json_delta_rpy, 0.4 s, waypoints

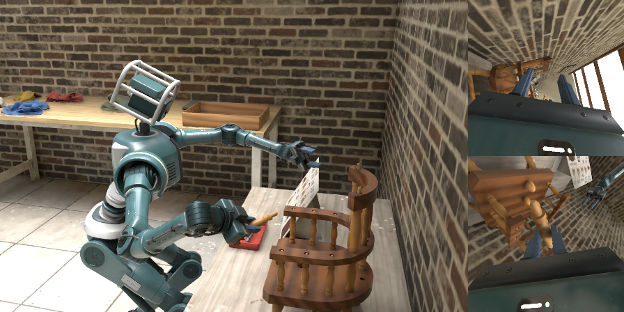R 420 -550 401, 64 63 -43, -40 76 52, 21. L 672 -59 424, 39 -90 20, -43 2 90, 50. Base. Camera 369 -1635 965, 0 95 -32, 100 0 0

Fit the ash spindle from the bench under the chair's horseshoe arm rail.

{"right": {"position": {"x": -0.3, "y": 0.5, "z": 0.7}, "rotation": {"roll": -0.1, "pitch": 0.0, "yaw": 0.0}, "grip": 0.00}, "left": {"position": {"x": -0.4, "y": 0.7, "z": 0.4}, "rotation": {"roll": 0.0, "pitch": 0.0, "yaw": 0.1}}, "base": {"forward": 28.0, "left": -48.2, "turn_left": -10.7}}
